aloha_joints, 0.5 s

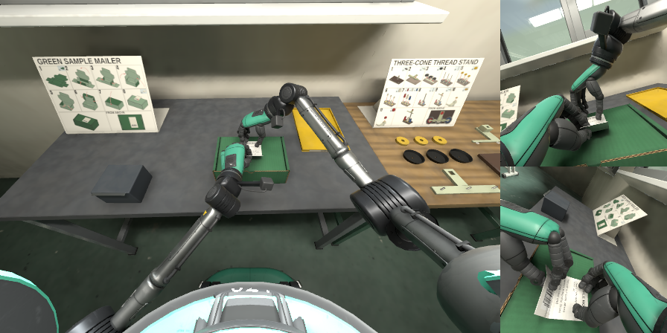R joints 52 13 -36 75 61 -78 -38, 556 -4 877, -4 4 -100, 31 95 3, 28, tips 15 25 124, 21 68 125, 4 68 125, -12 69 122, -27 71 109. L joints 2 13 -37 118 -41 -44 71, 489 5 884, 61 -33 -72, -79 -21 -57, 0, tips 16 -41 124, 20 -50 124, 4 -52 124, -12 -50 121, -27 -52 109. Torso joints 262. Base. Head 0 47. Camera 124 0 1307, 60 0 -80, 0 -100 0
[0.030, 0.224, -0.652, 2.067, -0.714, -0.776, 1.238, 0.00, 0.016, -0.041, 0.124, 0.020, -0.050, 0.124, 0.004, -0.052, 0.124, -0.012, -0.050, 0.121, -0.027, -0.052, 0.109, 0.900, 0.223, -0.632, 1.308, 1.071, -1.366, -0.669, 0.29, 0.015, 0.025, 0.124, 0.021, 0.068, 0.125, 0.004, 0.068, 0.125, -0.012, 0.069, 0.122, -0.027, 0.071, 0.109, 0.262, 0.000, 0.000, 0.000, 0.000, 0.819]

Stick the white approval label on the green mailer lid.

[0.033, 0.223, -0.651, 2.061, -0.710, -0.777, 1.238, 0.00, 0.018, -0.056, 0.118, 0.020, -0.040, 0.119, 0.004, -0.048, 0.122, -0.012, -0.049, 0.120, -0.027, -0.051, 0.109, 0.895, 0.220, -0.635, 1.290, 1.069, -1.353, -0.683, 0.29, 0.015, 0.026, 0.124, 0.021, 0.068, 0.125, 0.004, 0.068, 0.125, -0.012, 0.069, 0.122, -0.027, 0.071, 0.109, 0.262, 0.000, 0.000, 0.000, 0.000, 0.818]
